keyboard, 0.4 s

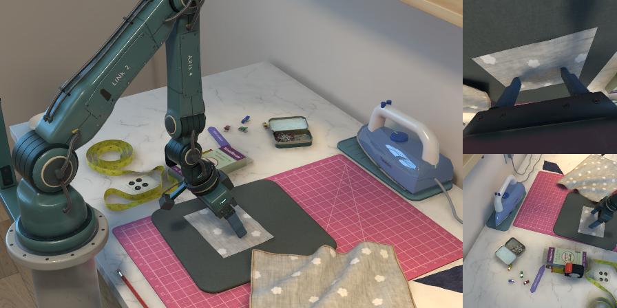R -28 940 1308, 36 90 22, -52 0 85, 81. Camera 968, -1 51 86, 100 2 0

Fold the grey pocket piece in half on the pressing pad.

> r1 i1 l2 x20
